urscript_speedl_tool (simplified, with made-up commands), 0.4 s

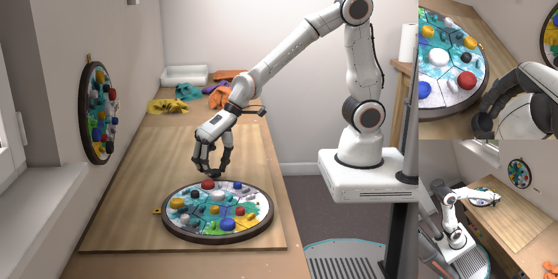R -7 626 1297, -3 100 -2, -88 -4 -48, 31, tips 21 40 176, 34 91 178, 8 92 177, -14 58 81, -30 59 74. Base. Camera 679, -2 37 93, 100 4 0

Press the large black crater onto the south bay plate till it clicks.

speedl(in_tool([0.213, -0.003, -0.084, 0.00, 0.01, -0.36]), a=5)
rq_move(224)
set_thumb([0.000, 0.000, 0.000])
set_index([0.000, 0.000, 0.000])
set_middle([0.000, 0.002, 0.002])
set_ring([0.001, 0.005, -0.002])
set_little([0.000, 0.000, 0.000])
set_base([0.000, 0.000, 0.000])
